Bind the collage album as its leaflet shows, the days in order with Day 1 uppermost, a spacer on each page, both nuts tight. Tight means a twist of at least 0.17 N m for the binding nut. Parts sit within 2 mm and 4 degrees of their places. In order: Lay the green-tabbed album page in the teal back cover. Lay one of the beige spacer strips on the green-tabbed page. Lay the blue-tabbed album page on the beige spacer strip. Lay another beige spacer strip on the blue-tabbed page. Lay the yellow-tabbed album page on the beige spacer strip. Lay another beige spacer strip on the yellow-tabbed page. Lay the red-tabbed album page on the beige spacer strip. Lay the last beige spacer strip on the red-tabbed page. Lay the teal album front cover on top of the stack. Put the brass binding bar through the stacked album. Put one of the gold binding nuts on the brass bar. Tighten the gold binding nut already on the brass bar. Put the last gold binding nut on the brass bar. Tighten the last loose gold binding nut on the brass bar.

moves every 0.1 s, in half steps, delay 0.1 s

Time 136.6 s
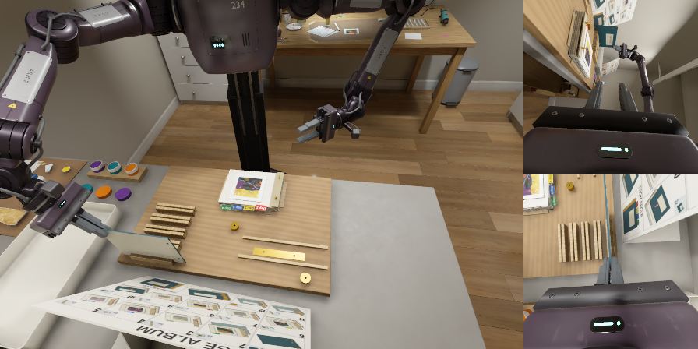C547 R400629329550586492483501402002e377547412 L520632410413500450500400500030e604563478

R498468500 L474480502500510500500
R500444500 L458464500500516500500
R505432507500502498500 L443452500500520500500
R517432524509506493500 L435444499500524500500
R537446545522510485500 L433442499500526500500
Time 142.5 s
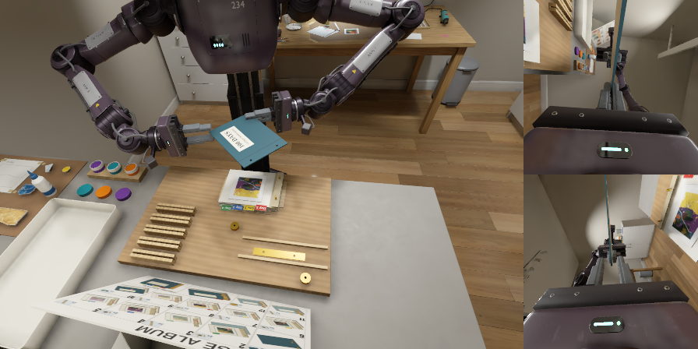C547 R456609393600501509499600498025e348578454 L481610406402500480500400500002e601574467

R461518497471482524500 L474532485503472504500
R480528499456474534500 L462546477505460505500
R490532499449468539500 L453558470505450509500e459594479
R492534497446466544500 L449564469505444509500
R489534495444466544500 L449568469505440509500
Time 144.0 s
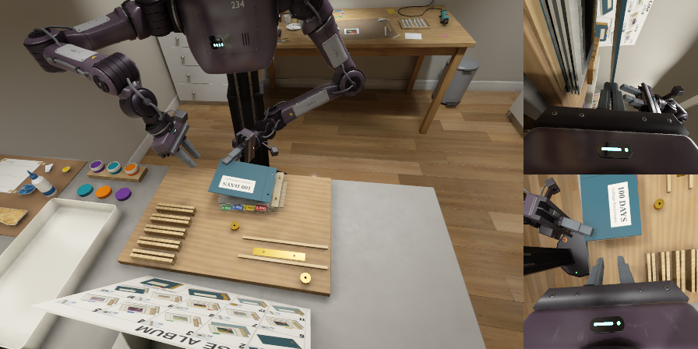C547 R443631386536593497482504402025e357560430 L461642394442494419514401497002e569619468

R500502498493496507500
L502500502
hold
R501500504
hold
hold
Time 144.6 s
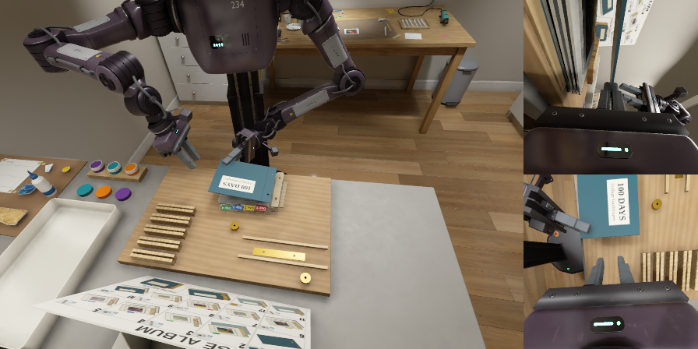C547 R443631386534594495484500401025e358560429 L461642394442494419514401497002e569619468

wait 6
R502498502
hold
hold
R502498502 L506498501
L512498500
L520500501
L524500501
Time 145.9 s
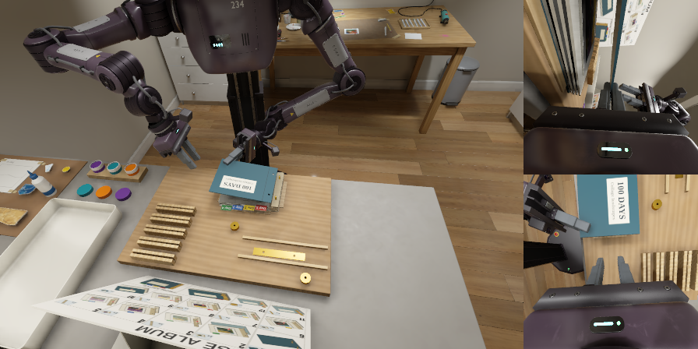C547 R443631386534594495484500401025e358560429 L463642394442494419514401497002e571618468

L520498501
L512500502
L506502501
R500500502 L502504502
L500506502
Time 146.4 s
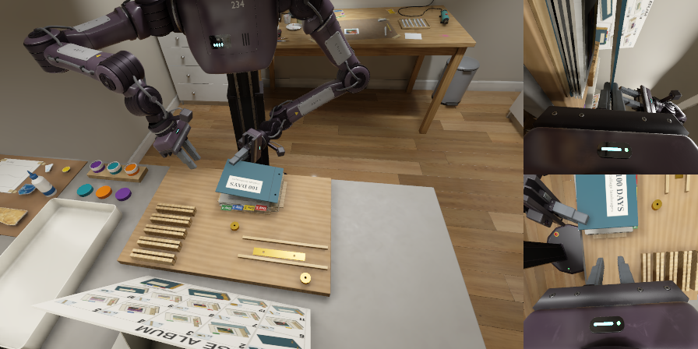C547 R443631386534594495484500401025e358560429 L466642393442494419514401497002e573617469

L500508502
L500510502
L500512502
L500512502
L500510502
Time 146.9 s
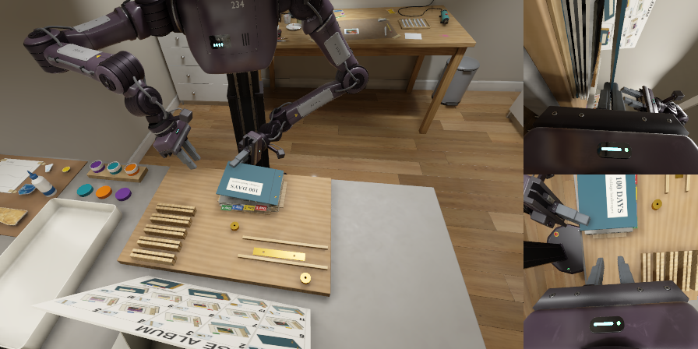C547 R443631386534594495484500401025e358560429 L466645393442494419514401498002e572618469

L503508504
L503504504
L500500502
hold
hold
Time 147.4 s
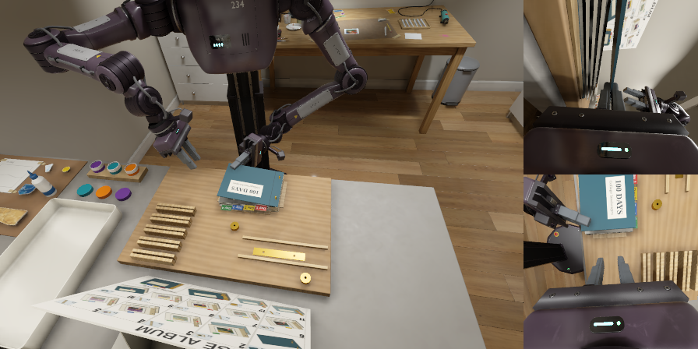C547 R443631386534594495484500401025e358560429 L466647393442494419514401497002e571618469

hold
L500498502500500500522
hold
hold
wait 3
L499502504
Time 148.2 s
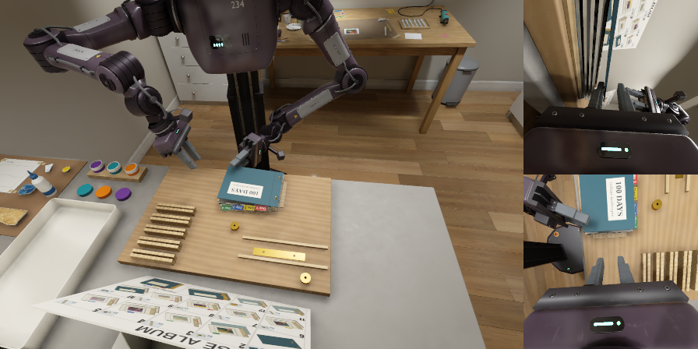C547 R443631386534594495484500401025e358560429 L466647393442494419514401497024e571618469

L495502507
L487502510
L478502517
L471496522
L471484526e486510498
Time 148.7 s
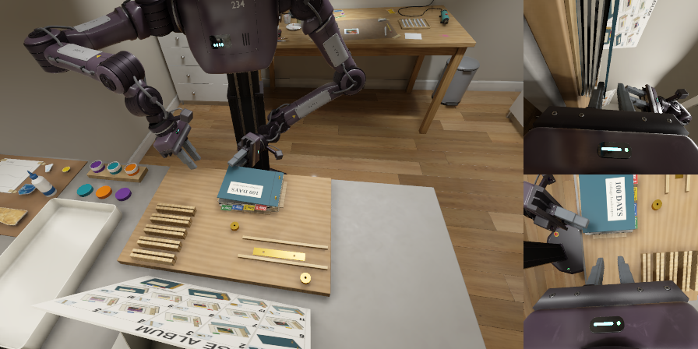C547 R443631386534594495484500401025e358560429 L463647396442495419513401497024e569620470

L485456526e504498497
L508428529e529480502
L539430535498506498500
L570458541497514496500
L594482537497520494500
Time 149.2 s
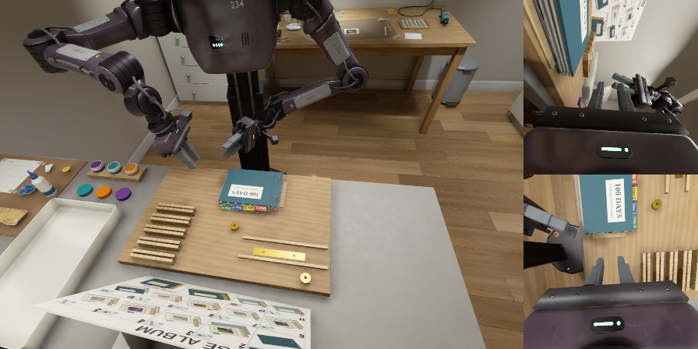C547 R443631386534594495484500401025e358560429 L465634404439495421512401497024e580611471

L605492528495522495500
L607496517495522495500
L608496509497524494500
L606498506497522494500
L600498504497520494500
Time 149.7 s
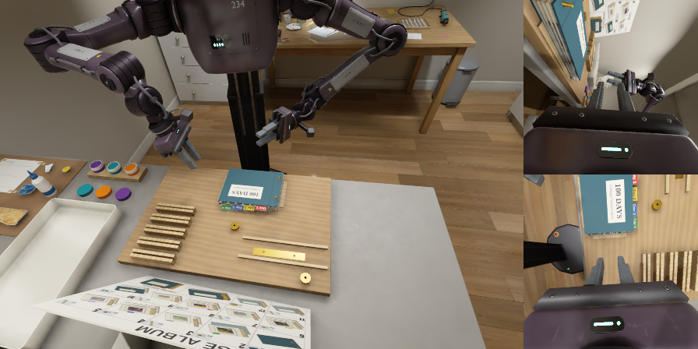C547 R443631386534594495484500401025e358560429 L494632409424497435506400498024e600580475

L590498506497518494500
L577498505497516496500
L563500505497514496500
L549498503497510496500
L535498501498506498500
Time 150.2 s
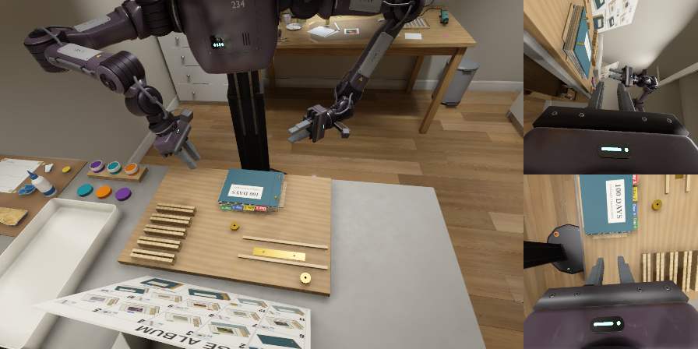C547 R443631386534594495484500401025e358560429 L516632410415500447501400499024e603564478

L522498501498504498500
L510498503
L502498502
hold
L498500502
hold
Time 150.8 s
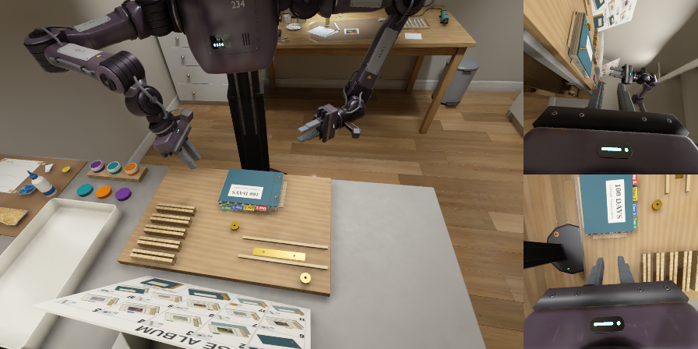C547 R443631386534594495484500401025e358560429 L520632410414500450500400500024e604563478

hold
hold
L496498503
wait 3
B501502500
B502510500
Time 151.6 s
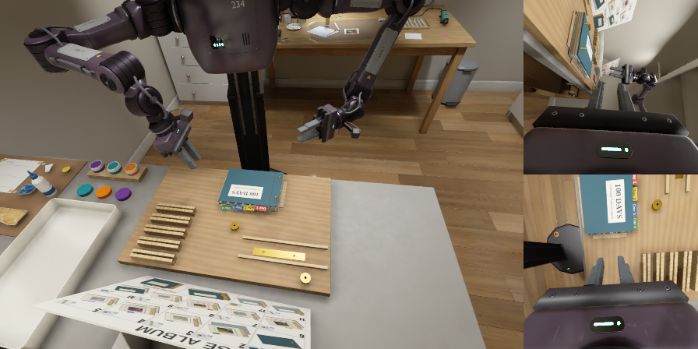C547 R443631386534594495484500401025e358560429 L520632410414500450500400500024e604563478

B504520501
B507531501
B509540501
B510548501
B511553502
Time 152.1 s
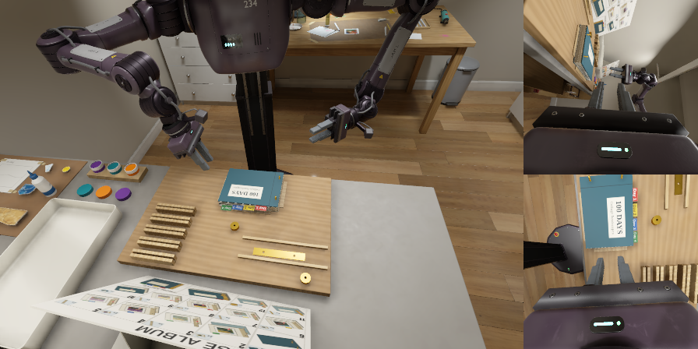C547 R459631383534594495484500401025e377560425 L536632407414500449500400500024e622563475

B513556502
B513558502
B513558502
B512555501
B511551501
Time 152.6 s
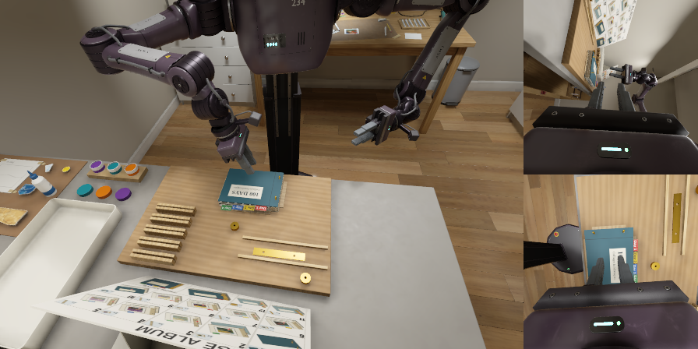C547 R491631376534594495485500401025e408560418 L568632402414500449500400500024e654563470

L496498503 B510545501
B508537501
B506528501
B504518501
B502508501
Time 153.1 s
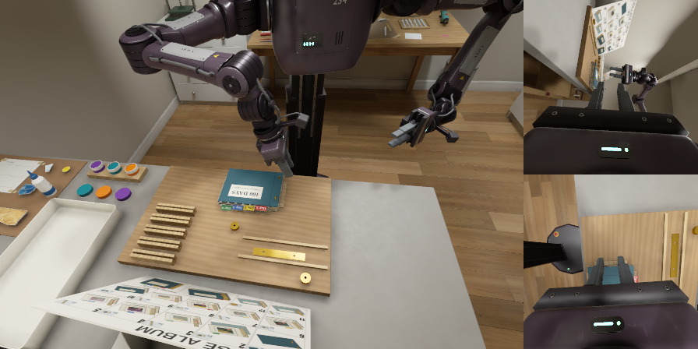C547 R513631372533594495485500401025e427560415 L590632398414500448500400500024e672563467

hold
hold
hold
hold
hold
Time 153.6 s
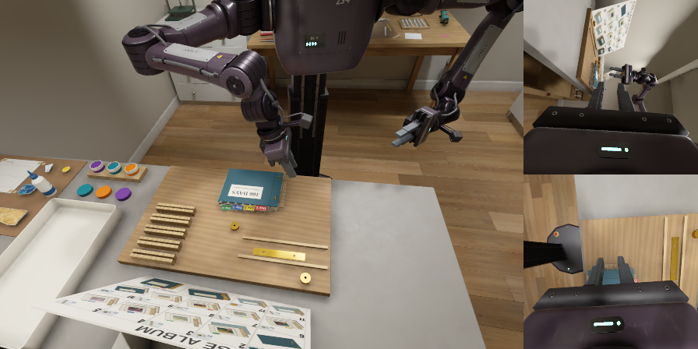C547 R513631372534594495486500401025e428560414 L590632398414500448500400500024e673563467

hold
hold
hold
R495502491
R490508475
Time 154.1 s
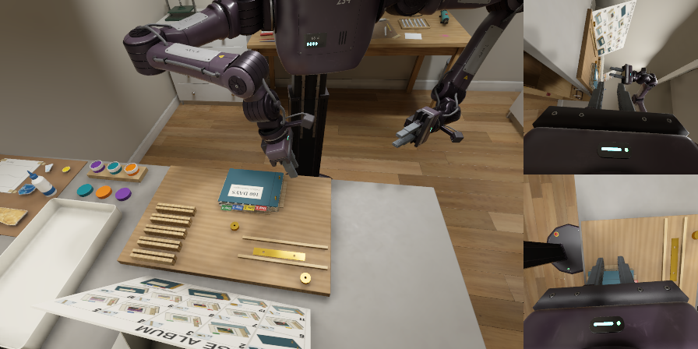C547 R514631372534594495486500401025e428560414 L591632398414500448500400500024e673563467

R484518454
R477524433
R470530411
R468536399500502500500
R465538396
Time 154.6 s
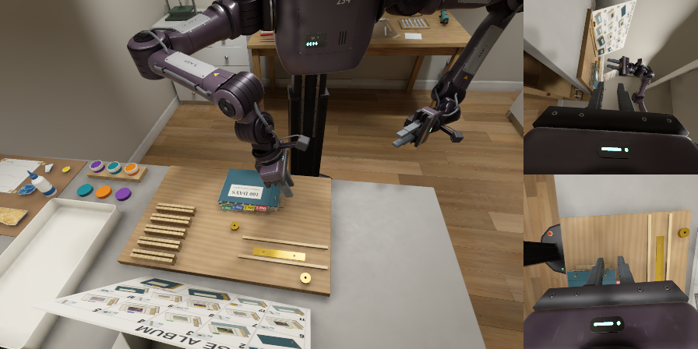C547 R508638354534594496486501401025e434562407 L591632398414500448500400500024e673563467

R465536396
R468536403
R473540419498502500500
R483538448
R491534479
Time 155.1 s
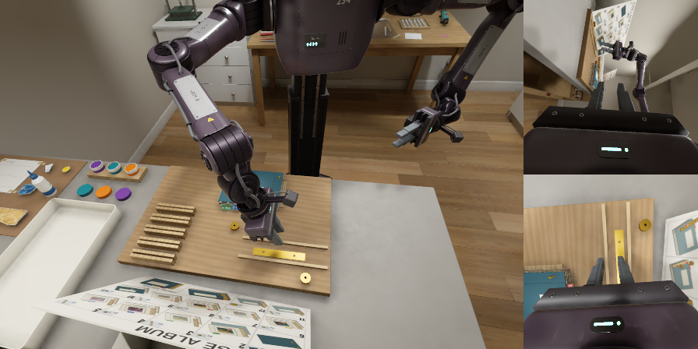C547 R500649328534594496484501401025e449565397 L591632398414500448500400500024e673563467

R495522497
R496510501
hold
R500500502
hold
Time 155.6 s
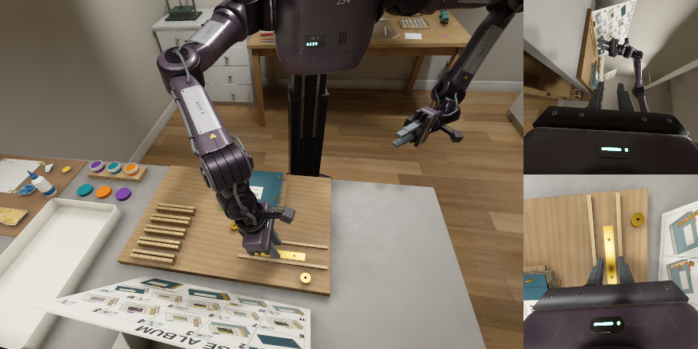C547 R499653326533594495484500401025e450567396 L591632398414500448500400500024e673563467

hold
hold
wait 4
R496500503
hold
hold
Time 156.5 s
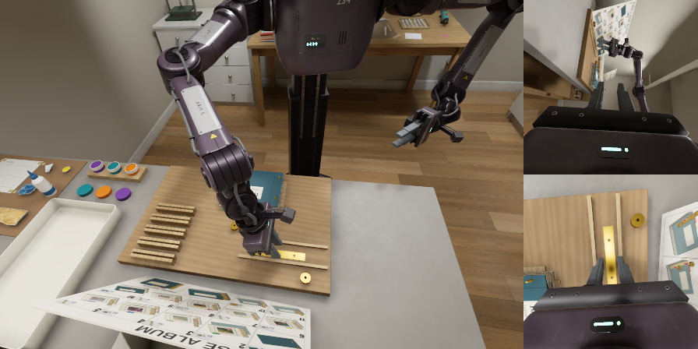C547 R499654326533594495484500401025e450567397 L591632398414500448500400500024e673563467

hold
R510498501498500498475
R524498499
R544500496500500500500
R558500494
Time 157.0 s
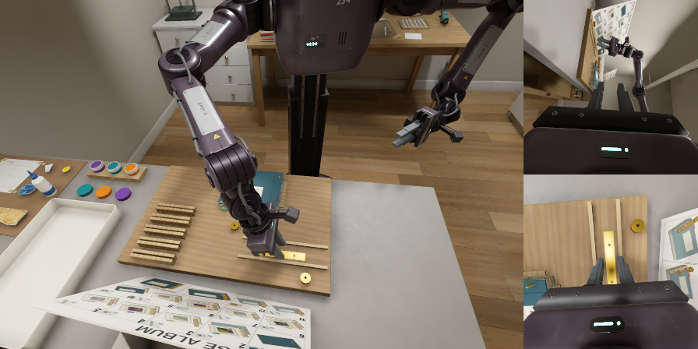C547 R505654325534594494484500401012e453567395 L590632398414500448500400500024e673563467

R566500493
R563502491500502500500
R550508493
R532514498
R514520500
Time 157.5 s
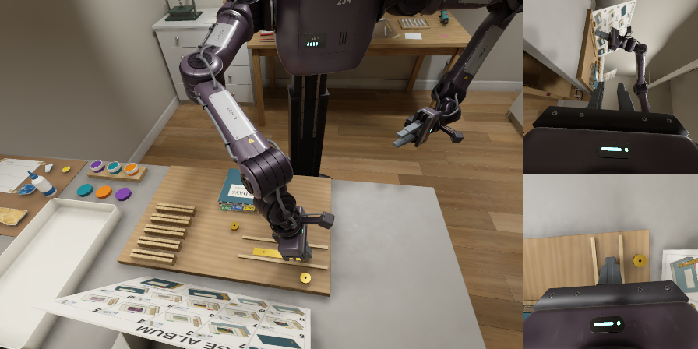C547 R520656323534594495483500401000e464569391 L591632398414500448500400500024e673563467

R502520502
R496514503
R492506503
R479506507
R463506509
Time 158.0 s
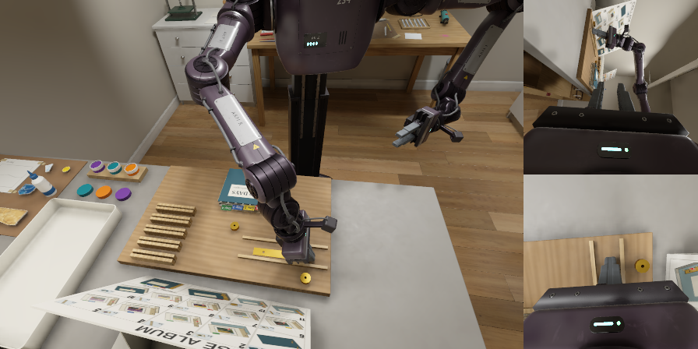C547 R520658323535594494484500401000e464570391 L591632398414500448500400500024e673563467

R451506511
R443506514
R443506514
R443506514
R447506513
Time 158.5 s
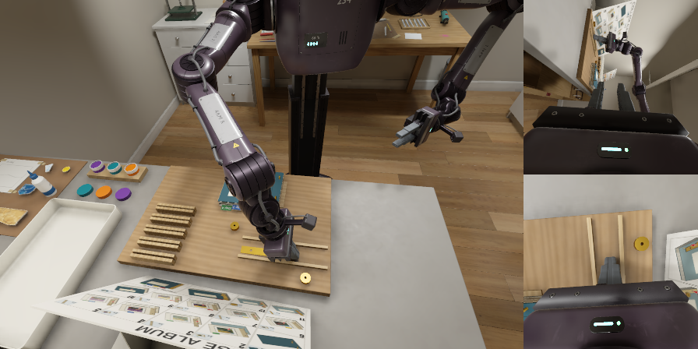C547 R508658325535594494483500401000e455570394 L591632398414500448500400500024e673563467

R449506513500500502500
R449506513
R447506513
R445506514
R445506512
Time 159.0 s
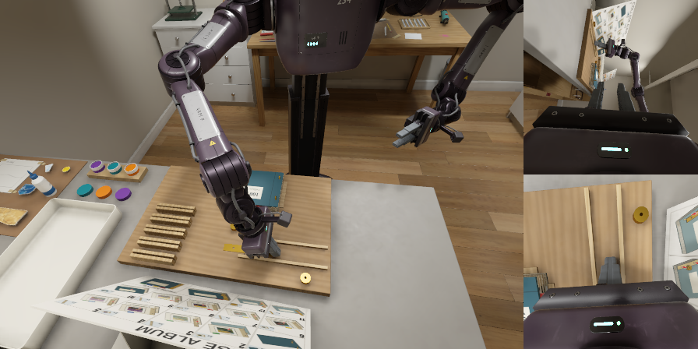C547 R496658327536593493483499401000e448569398 L591632398414500448500400500024e673563467

R455508512
R463506511
R475504508
R485500506
R489492506
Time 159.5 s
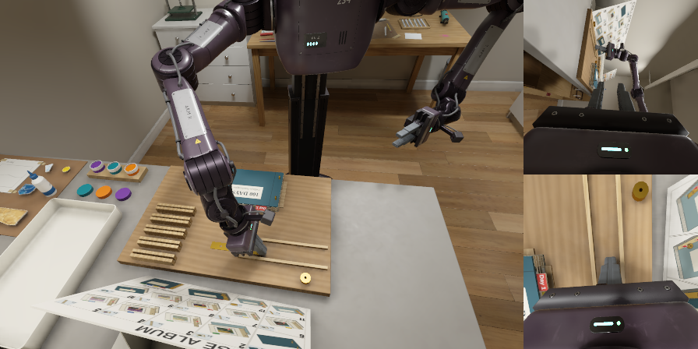C547 R489658328534594494484500401000e445568400 L591632398414500448500400500024e673563467

R494482503
R498480502
R500486502
hold
R500498502
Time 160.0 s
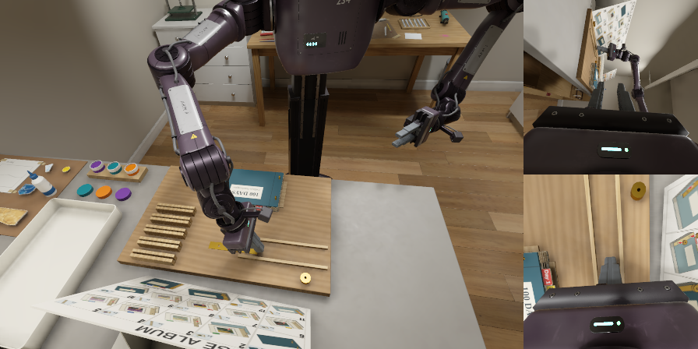C547 R489655328534594494483500401000e444567400 L591632398414500448500400500024e673563467

hold
hold
R491498505500500500533
R479496507
R459494510
R441494512
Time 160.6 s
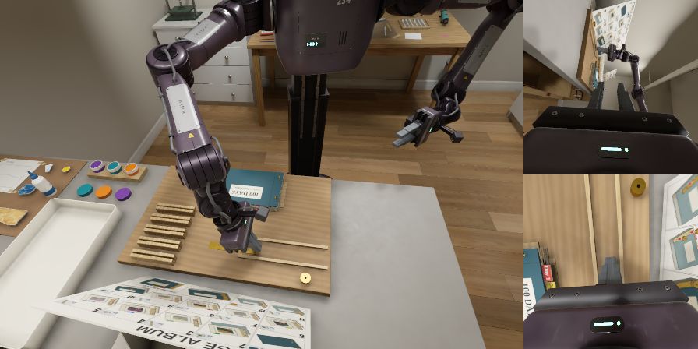C547 R484655329534594494483500401013e441566402 L591632398414500448500400500024e673563467

R435494513
R439494512500498500500
R455494508
R475494506
R489496506
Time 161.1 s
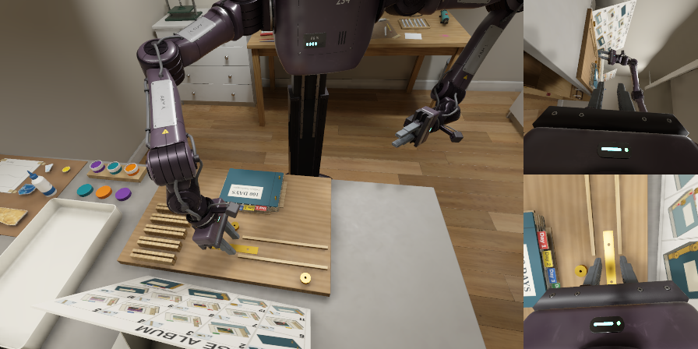C547 R471654331534594494484500401033e437565406 L590632398414500448500400500024e673563467

R495498505
hold
hold
hold
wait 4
R501510504500502500500
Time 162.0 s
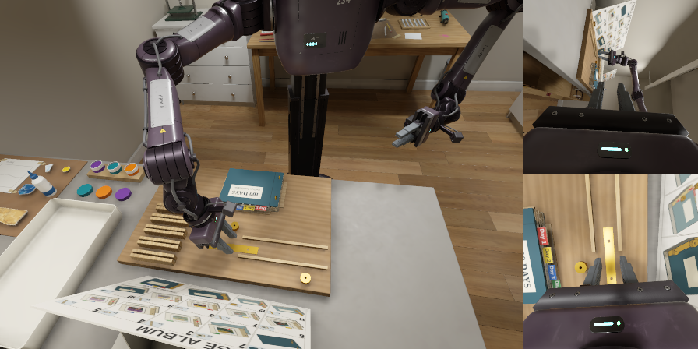C547 R470654331534594495484500401033e436565406 L591632398414500448500400500024e673563467

R501520504
R501520504
R501516504
R499512504
R498506502
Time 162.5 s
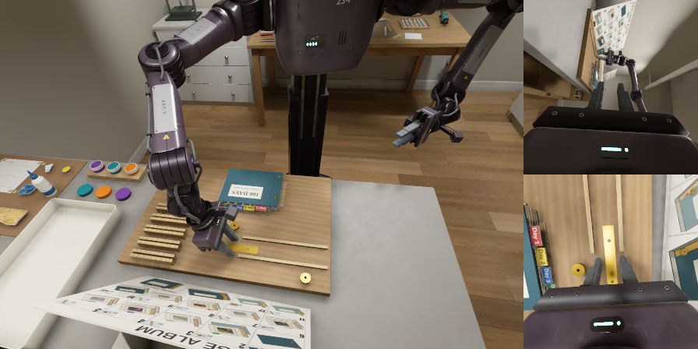C547 R470658332534594494483500401033e437567406 L591632398414500448500400500024e673563467

hold
hold
hold
R500502502500502500467
hold
hold
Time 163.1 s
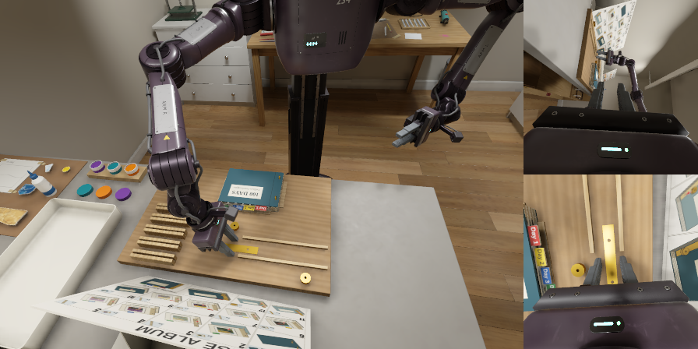C547 R470658332534594494483500402033e437567406 L591632398414500448500400500024e673563467

hold
hold
hold
R499494504
R499480504
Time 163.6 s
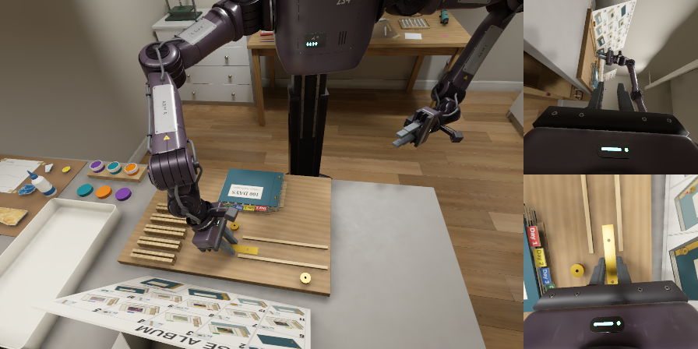C547 R470658332534594494483500402019e437567406 L591632398414500448500400500024e673563467

R510466517500516498500
R530460540500544500500
R537464566500566500500
R538472582500580500500
R535482592500586498500
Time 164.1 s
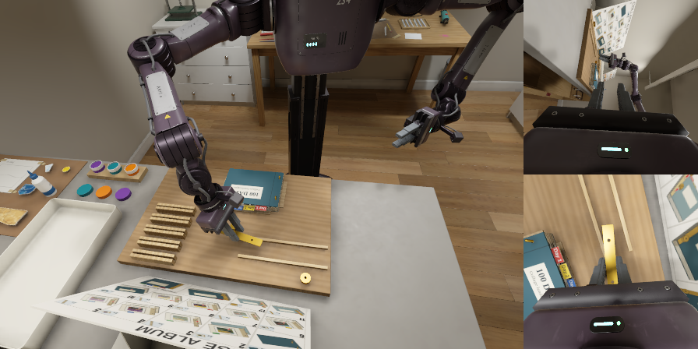C547 R476650342529594482448500415019e423566421 L590632398414500448500400500024e673563467

R531488595500586498500
R527490593502584498500
R523492590502578500500
R519494582500570500500
R516494570500560500500
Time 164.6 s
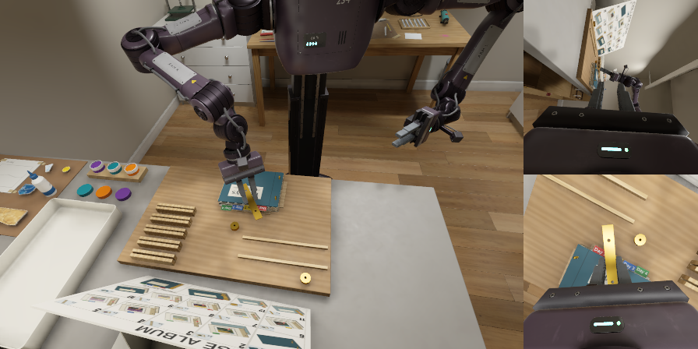C547 R483647367508594466403500476019e418566431 L591632398414500448500400500024e673563467

R512496559502550500500
R511496547502540500500
R507498533502530500500e516498470
R503498522500518500500e515494478
R502498512500508500500e508494487
